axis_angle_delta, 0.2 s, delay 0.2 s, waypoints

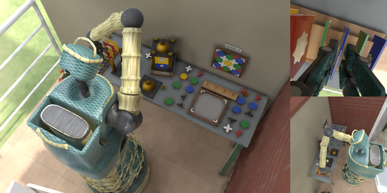R 465 288 65, 0 0 -100, -100 0 0, 14. Base. Camera -401 -694 1678, 40 29 -87, 49 -87 -6

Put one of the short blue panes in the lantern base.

position: 0.0 0.0 -0.6; rotation: 0.59 -0.77 -0.25 0.2
